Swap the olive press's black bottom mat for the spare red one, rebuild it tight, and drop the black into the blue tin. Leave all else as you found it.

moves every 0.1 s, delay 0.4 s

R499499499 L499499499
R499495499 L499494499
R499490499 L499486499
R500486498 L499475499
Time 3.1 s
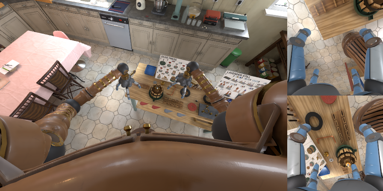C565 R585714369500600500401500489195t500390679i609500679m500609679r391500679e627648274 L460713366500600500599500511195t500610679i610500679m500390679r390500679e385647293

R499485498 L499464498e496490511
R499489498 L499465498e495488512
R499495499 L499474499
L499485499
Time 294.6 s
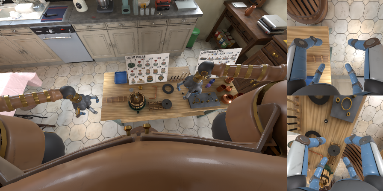C565 R588684341499600500460499408090t500445679i555500679m500554679r446500679e663569287 L384706314500600500437500422118t500569679i568500679m500431679r431500679e326573254

R552500502500497499500
R551501502500497500500
R550501501501496500500e501493486
R541500501501497499500
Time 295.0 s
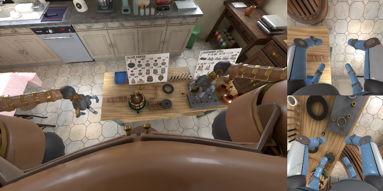C565 R611684343499600500467500406090t500445679i555500679m500554679r446500679e666561273 L384706314500600500437500422118t500569679i568500679m500431679r431500679e326573254

R528499501500498499500
R514500500
hold
hold
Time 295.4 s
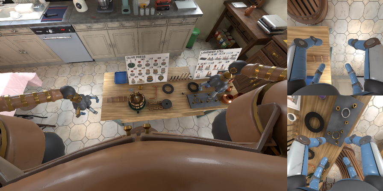C565 R633685344499600500472500404090t500445679i555500679m500554679r446500679e667557264 L384706314500600500437500422118t500569679i568500679m500431679r431500679e326573254

hold
hold
hold
R499499499
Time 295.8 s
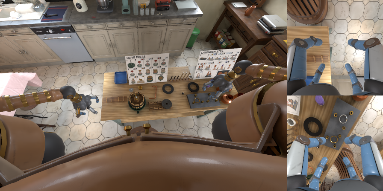C565 R639685344499600500473499404090t500445679i555500679m500554679r446500679e668557262 L384706314500600500437500422118t500569679i568500679m500431679r431500679e326573254

R498499499
hold
hold
hold
L507492500
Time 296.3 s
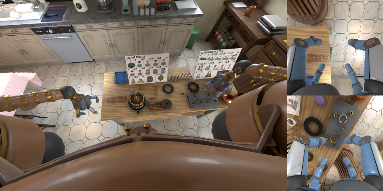C565 R639685344500600500473500404090t500445679i555500679m500554679r446500679e668557263 L384706314500600500437500422118t500569679i568500679m500431679r431500679e326573254

L517483501
L530479502
L541479503
L548482504
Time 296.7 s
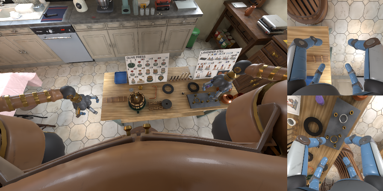C565 R638685344500600500473500404090t500445679i555500679m500554679r446500679e668557263 L384705314500600500437500422118t500569679i568500679m500431679r431500679e326573254

L551485504e511515538
L552489504e514518542
L551491505e518519545
L552492504
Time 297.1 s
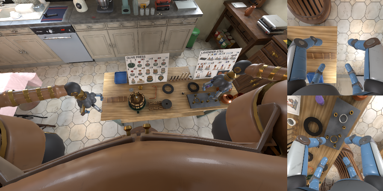C565 R638685344500600500473500404090t500445679i555500679m500554679r446500679e668557263 L399696316500600500437500422118t500569679i568500679m500431679r431500679e327573260

L552493504
L552494504
L552495504e533524545
L553496504e537521546
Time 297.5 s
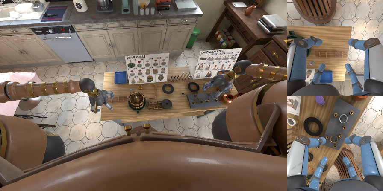C565 R638685344500600500473500404090t500445679i555500679m500554679r446500679e667556262 L422691318500600500437500422118t500569679i568500679m500431679r431500679e332580277

L553497504e540522543
L552498505e543521540
L551499504e545519537
L552500504e548518535
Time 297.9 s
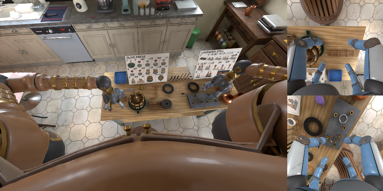C565 R638685344500600500473500404090t500445679i555500679m500554679r446500679e667556262 L446689320500600500437500422118t500569679i568500679m500431679r431500679e345591297

L552501504e549518531
L551501504e550516527
L552502504e550515524
L552503504e551512522
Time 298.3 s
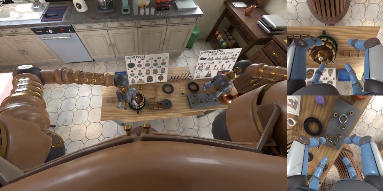C565 R638685344500600500473499404090t500445679i555500679m500554679r446500679e667556262 L469688323500600499437499422118t500569679i568500679m500431679r431500679e364600316

L552504504e552511519
L551505504e551510515
L551507504e551509512
L551508505e551508509
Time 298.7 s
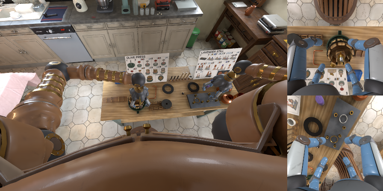C565 R638685344500600500473499404090t500445679i555500679m500554679r446500679e667556262 L493689325500600499437499422118t500569679i568500679m500431679r431500679e386607329

L550510505e550508506
L549513505e550508503
L548516505e549507500
L546521504e547508497
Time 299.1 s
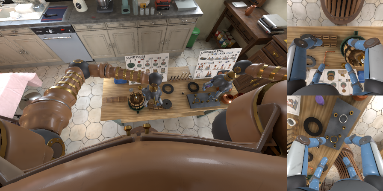C565 R638685344500600500473499404090t500445679i555500679m500554679r446500679e667556262 L516692327499600499437499422118t500569679i568500679m500431679r431500679e410611336

L544526504e545510494
L536533503e538512491
L526536503e530513489
L515530502
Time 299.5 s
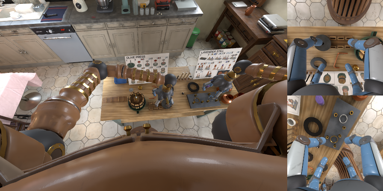C565 R637685344500600500473500404090t500445679i555500679m500554679r446500679e666556262 L538699330499600499437498422118t500569679i568500679m500431679r431500679e432615338

L506521501
L500511501
hold
hold
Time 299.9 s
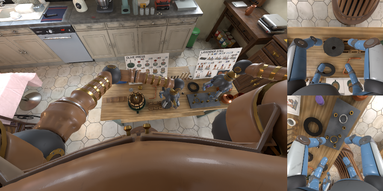C565 R637685344500600500473500404090t500445679i555500679m500554679r446500679e666556262 L552714331499600499437498422118t500569679i568500679m500431679r431500679e450620334

hold
hold
hold
L498499499
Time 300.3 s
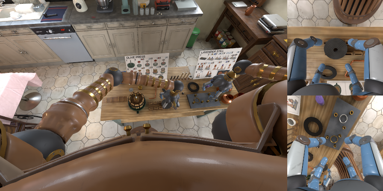C565 R637685344500600500473500404090t500445679i555500679m500554679r446500679e666556262 L554718332500600500437500422118t500569679i568500679m500431679r431500679e452622332

L497499498
L497499498
hold
hold
L499503499
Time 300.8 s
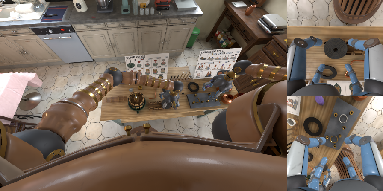C565 R637685344499600500473500404090t500445679i555500679m500554679r446500679e666556262 L553718332500600500437500422118t500569679i568500679m500431679r431500679e452622332

L499508500
L499513500
L498516499
L498517499e506505496
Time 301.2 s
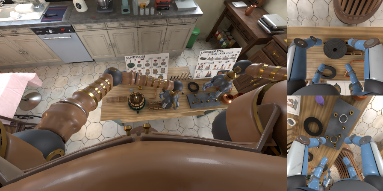C565 R637685344499600500473500404090t500445679i555500679m500554679r446500679e666556262 L553718331500600500437500422118t500569679i568500679m500431679r431500679e451622332

L499515499
L500511499
L499507499
hold
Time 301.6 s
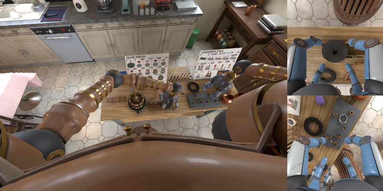C565 R637685344499600500473500404090t500445679i555500679m500554679r446500679e666556262 L553724332500600499437500422118t500569679i568500679m500431679r431500679e452625330

L499500499
hold
Lt500494500i494500500m500506500r506500500
Lt500489500i489500500m500511500r511500500
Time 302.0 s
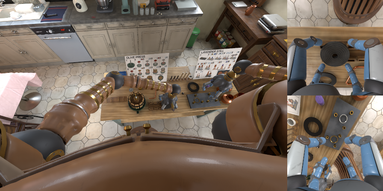C565 R637685344499600500473500404090t500445679i555500679m500554679r446500679e666556262 L553729332500600500437500422118t500569679i568500679m500431679r431500679e453627329

Lt500488500i488500500m500512500r512500500
Lt500488500i488500500m500512500r512500500
Lt500498499i497500499m500503499r503500499
Lt500493498i490500498m500510498r510500498
Lt500487496i482500495m500519495r518500495
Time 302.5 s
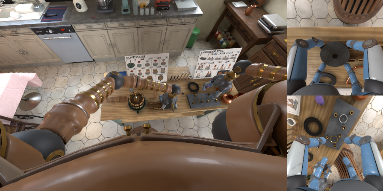C565 R637685344499600500473500404090t500445679i555500679m500554679r446500679e666556262 L553729332500600500437500422103t500561679i561500679m500438679r438500679e453627329

Lt500485496i479500494m500521494r521500494
hold
Lm500520495r520500495
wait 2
L499496499
L498491500
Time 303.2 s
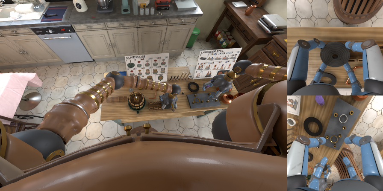C565 R637685344499600500473500404090t500445679i555500679m500554679r446500679e666556262 L553729332500600500437500422095t500557678i557500678m500443678r443500678e453627329

L494482503
L487474507e488487510
L477469513
L468468520
L463470522
L462472524e466483510
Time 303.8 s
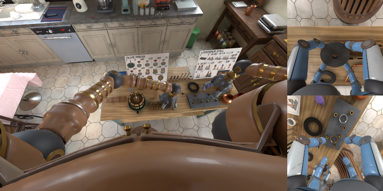C565 R637685344499600500473499404090t500445679i555500679m500554679r446500679e666556262 L552725332500600500437500422095t500557678i557500678m500443678r443501678e451626330

L461473524e467482509
L461474525e467482507
L460475525e467483505
L460475525e467483503
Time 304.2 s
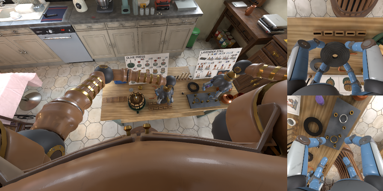C565 R637685344499600500473499404090t500445679i555500679m500554679r446500679e666556262 L539712340501600500437501422095t500557678i557500678m500443678r443501678e437619335

L460476525e468483501
L460476525e470483500
L459477525e470483499
L459478525
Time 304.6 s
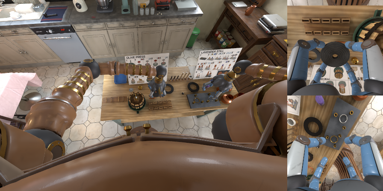C565 R638685344499600500473500404090t500445679i555500679m500554679r446500679e667556262 L523701352501600500437501422095t500557678i557500678m499443678r443501678e420612338

L459477525
L459478525
L459478526e476482496
L459479526i480501495m502520495r520499495e478482496
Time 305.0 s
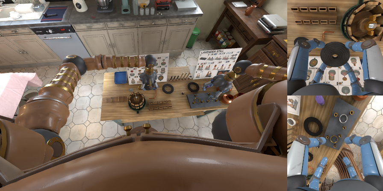C565 R638685344499600500473499404090t500445679i555500679m500554679r446500679e667556262 L505690363501600500437500422095t500557678i557500678m499443678r443501678e404604337

L459479526e479484495
L459480525e480485494
L458480525e481484494
L458481525
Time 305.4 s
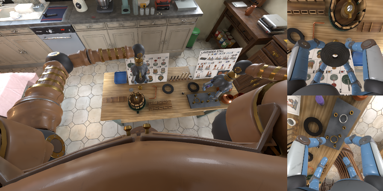C565 R638685344499600500473500404090t500445679i555500679m500554679r446500679e667556262 L487681375501600500437500422095t500557678i557500678m499443678r443501678e391597335

L458482526
L458483526
L457484527e489486496
L457486527
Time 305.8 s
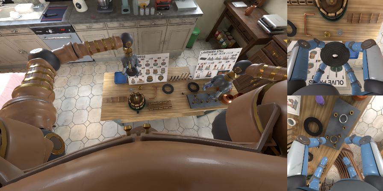C565 R638685344499600500473500404090t500445679i555500679m500554679r446500679e667556261 L469672386501600500437500422095t500557678i557501678m500443678r443500678e380590331

L457491526
L459499525501500501500
L469516518
L481532511e506515501
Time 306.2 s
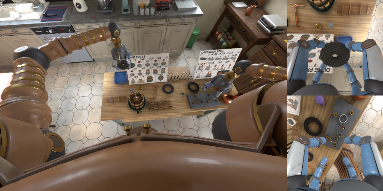C565 R638685344499600500473500404090t500445679i555500679m500554679r446500679e667556261 L451665399501600499437500422095t500557678i557501678m500443678r443500678e374585328

L491544505e509520501
L498550500e511525501
L501553498e512527500
L500553498e514528500
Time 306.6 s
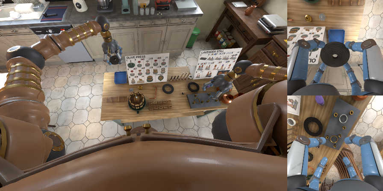C565 R638685344500600500473500404090t500445679i555500679m500554679r446500679e667556261 L434665410500600499437500422095t500557678i557501678m500443678r443500678e371585326

L499552497e515528500
L500552498i480500495m500520495r519501495e517527500
L501552498e520527501
L500549498e520525500
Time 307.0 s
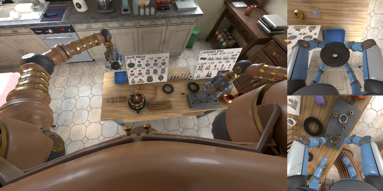C565 R638685344499600500473500404090t500445679i555500679m500554679r446500679e667556261 L432687411500600499437500422095t500557678i557501678m500443678r443500678e375594326

L501538498
L500524498
L500511498
hold
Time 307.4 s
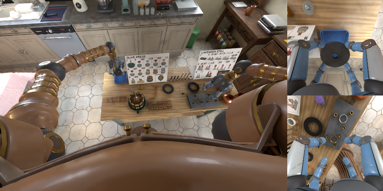C565 R638685344500600500473500404090t500445679i555500679m500554679r446500679e667556261 L432710411500600499437499422095t500557678i557500678m500443678r443501678e381606326

hold
hold
L500503499
L500507499
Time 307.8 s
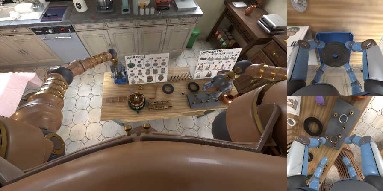C565 R638685344499600500473499404090t500445679i555500679m500554679r446500679e667556261 L432722411500600500437500422095t500557678i557500678m500443678r443501678e386613325

L500512498
L499515498
L499517498
L499516499
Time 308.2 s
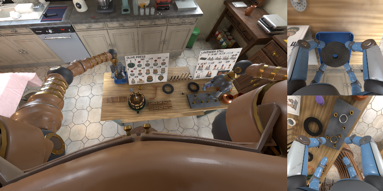C565 R638685344500600500473500404090t500445679i555500679m500554679r446500679e667556261 L432723411500600500437500422095t500557678i557500678m500443678r443501678e386613325

L499512499
L499508499
hold
L499501498
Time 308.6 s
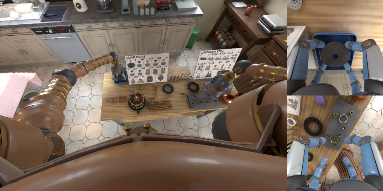C565 R638685344499600500473500404090t500445679i555500679m500554679r446500679e667556261 L432730411500600500437500422095t500557678i557500678m500443678r443501678e389616325

hold
Lm502519495r520499495
L499499499
hold
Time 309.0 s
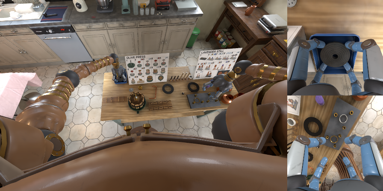C565 R638685344499600500473500404090t500445679i555500679m500554679r446500679e667556261 L432733411500600500437500422095t500557678i557500678m500443678r443501678e391619325

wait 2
Lt500488497i483501496m501517496r517500496
Lt500495499i493500499m500507499r507500499
Lt500501500i501500500m500499500r499500500
Lt500501500
Lt500502500i501500500m500499500r499500500
Lt500502500i502500500m500498500r498500500
Lt500504500i504500500m500496500r496500500
Lt500505500i506500500m500494500r494500500
Li507500500r494500500
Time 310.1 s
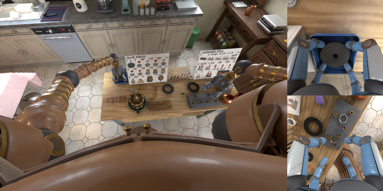C565 R638685344499600500473500404090t500445679i555500679m500554679r446500679e667556261 L432733411500600500437500422099t500559679i559500678m500441678r441500679e391619325

Lm500498500r494500500
Li504499500r495500500
L499494499i503499501m500499501
L499485498r496501500
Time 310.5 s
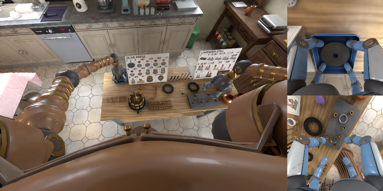C565 R638685344499600500473500404090t500445679i555500679m500554679r446500679e667556261 L432733411500600500437500422107t500564679i563500678m500437678r438500679e391619325

L500472499i499500500r500501500
L500462499i497500500r502500500
L499457499e486479504
L499456499e488478505
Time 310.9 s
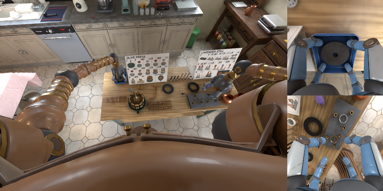C565 R638685344499600500473499404090t500445679i555500679m500554679r446500679e667556261 L432732411500600500437500422110t500565679i568500679m500435679r433500678e391618325

L499457499499500499500e490479504
L500458499e491480504
L500464499
L499474499
